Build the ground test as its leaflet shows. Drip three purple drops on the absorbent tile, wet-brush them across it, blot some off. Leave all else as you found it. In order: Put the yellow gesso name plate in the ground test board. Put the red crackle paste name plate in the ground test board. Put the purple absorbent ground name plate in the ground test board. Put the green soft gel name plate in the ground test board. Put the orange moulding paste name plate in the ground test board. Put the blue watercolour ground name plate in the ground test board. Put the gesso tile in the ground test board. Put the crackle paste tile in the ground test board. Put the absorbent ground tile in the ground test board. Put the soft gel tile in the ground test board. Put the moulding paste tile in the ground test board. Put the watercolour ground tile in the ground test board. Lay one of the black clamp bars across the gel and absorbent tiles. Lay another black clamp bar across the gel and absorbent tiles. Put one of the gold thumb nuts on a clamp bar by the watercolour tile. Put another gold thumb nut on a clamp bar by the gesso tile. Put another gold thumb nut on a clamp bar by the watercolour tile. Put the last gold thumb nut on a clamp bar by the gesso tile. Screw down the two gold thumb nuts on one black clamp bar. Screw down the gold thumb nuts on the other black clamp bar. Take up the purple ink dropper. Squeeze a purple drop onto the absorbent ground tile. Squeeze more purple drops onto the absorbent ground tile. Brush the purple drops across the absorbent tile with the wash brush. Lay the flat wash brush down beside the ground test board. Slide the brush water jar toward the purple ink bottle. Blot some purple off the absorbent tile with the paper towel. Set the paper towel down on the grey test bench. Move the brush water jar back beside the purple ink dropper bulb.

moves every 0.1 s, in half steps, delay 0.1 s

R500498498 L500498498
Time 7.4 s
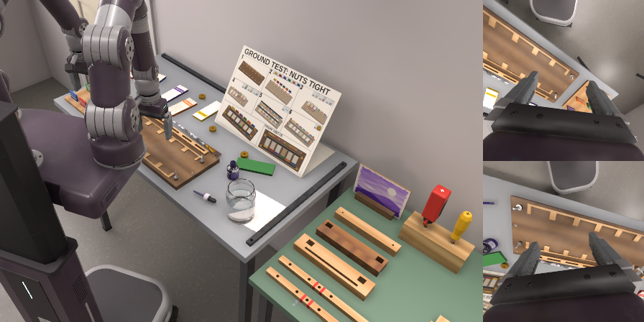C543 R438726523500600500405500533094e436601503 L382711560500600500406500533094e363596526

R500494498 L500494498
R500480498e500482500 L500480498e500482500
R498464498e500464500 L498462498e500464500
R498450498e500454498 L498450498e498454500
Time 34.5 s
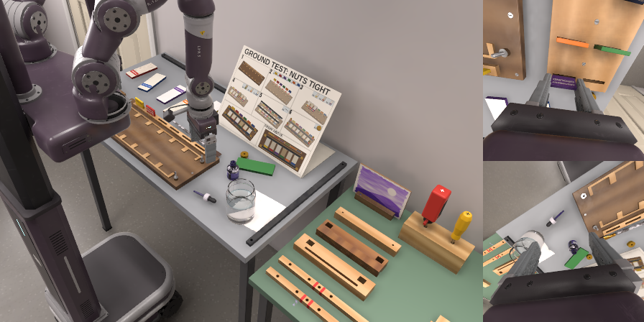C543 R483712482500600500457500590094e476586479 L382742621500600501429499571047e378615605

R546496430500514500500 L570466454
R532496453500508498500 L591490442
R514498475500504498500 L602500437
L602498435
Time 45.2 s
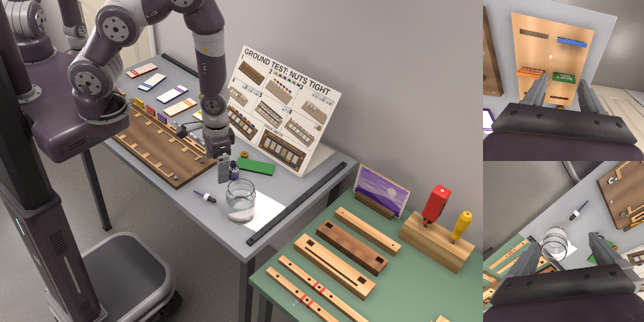C543 R491712468501600500465500594094e476586469 L357744620500600500429500571059e357617611

L498516500
L500504500500500500460
L500498500500500500460
L500498498500500500490
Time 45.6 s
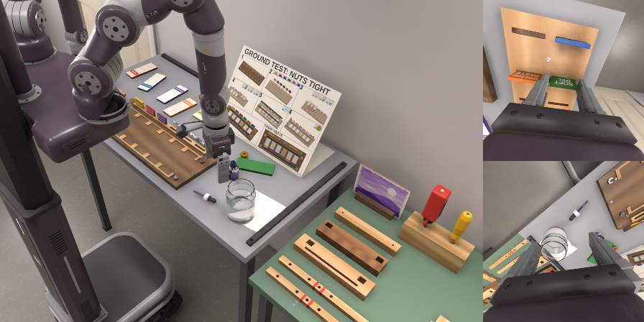C543 R491712468501600500465500594094e476586469 L357748621500600500429500571047e357622611

L498498498500500500490
L498494500500500500490
L498476500
L502454496
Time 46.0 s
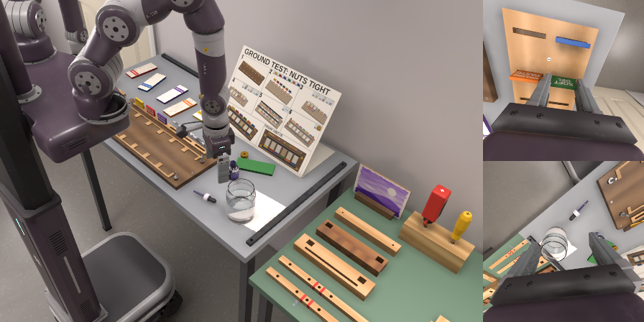C543 R491712468501600500465500594094e476586470 L357747621500600500429500571047e357621611

L520436482
L541434461
L569454440
L591480422
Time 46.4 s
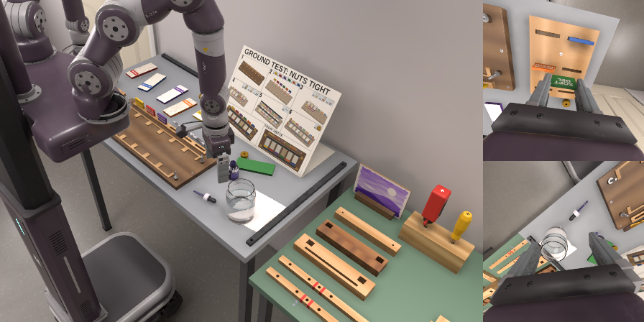C543 R491712468501600500465500594094e476586470 L363734616499600500429499570047e361610607

L600494414
L600498412
L600498414
L601498418500500498500
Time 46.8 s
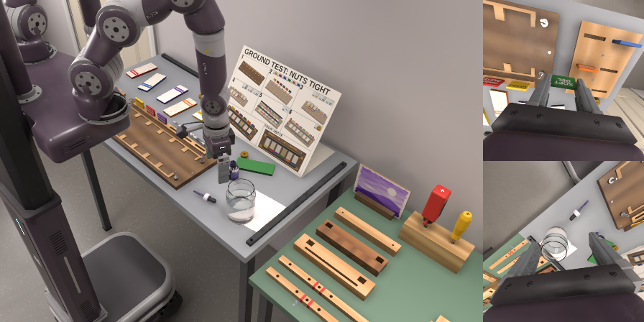C543 R491712468501600500465500594094e476586470 L386732599499600500429499570047e378607591

L601498422
L601498426
L605496429
Re502500500 L611492429e555504416
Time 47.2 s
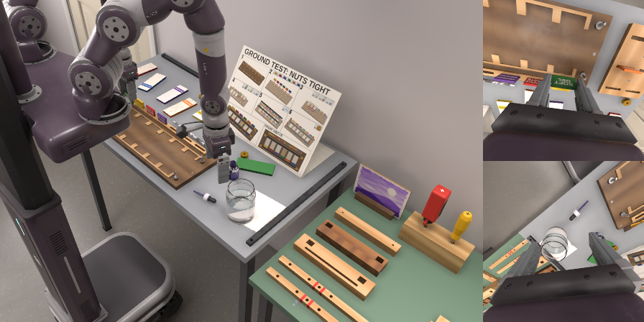C543 R491712468501600500465500594094e476586470 L408732583500600500429500570047e398606579

L612492429
L611494427
L607496427
L603500429
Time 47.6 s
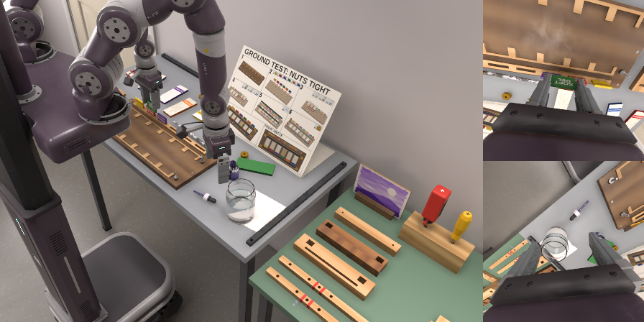C543 R491712468501600500465500594094e476586469 L431731568499600501429499570047e409607563

L586518439
L564536453
L534542475
L511538491
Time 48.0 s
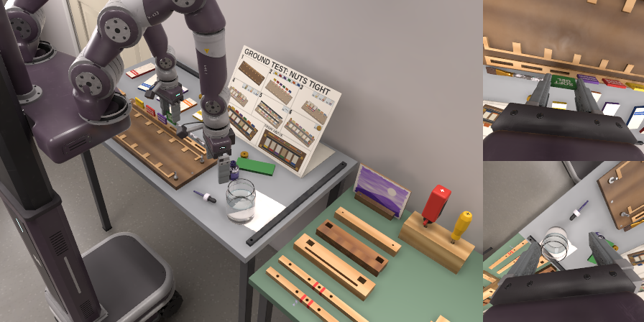C543 R491712468501600500465500594094e476586470 L448736557499600500429499570047e418614553

L500522498
hold
hold
hold
hold
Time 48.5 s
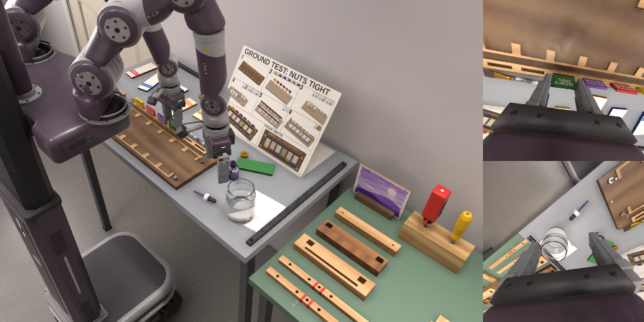C543 R491712468500600500465500594094e476586470 L449740556500600500429500571047e420619552

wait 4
L496498500
L496498502
hold
hold
hold
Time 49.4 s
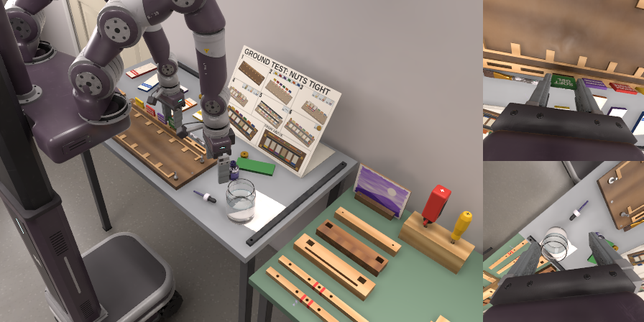C543 R491712468500600500465500594094e476586470 L449740557500600500429500571047e420619552

L498502500
L498506500
L498508502
L498510502
L498510502
